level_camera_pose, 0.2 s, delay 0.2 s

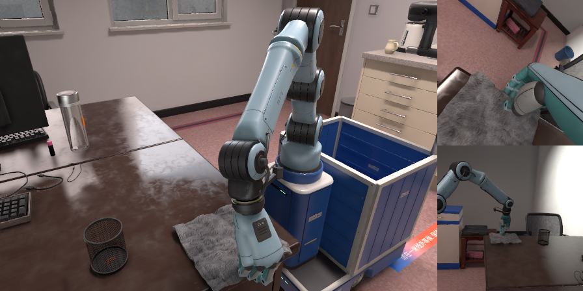R 79 543 481, -19 93 32, 48 37 -79, 12, tips 18 41 148, 29 71 149, 8 71 149, -12 48 78, -26 47 71. Camera 558, 0 45 89, 100 0 0
R520636370481593532548537421012t500500500i500500500m500500500r500500500l500500500

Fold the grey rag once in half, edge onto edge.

R520636369481593532548537421000t499508500i499494500m500492500
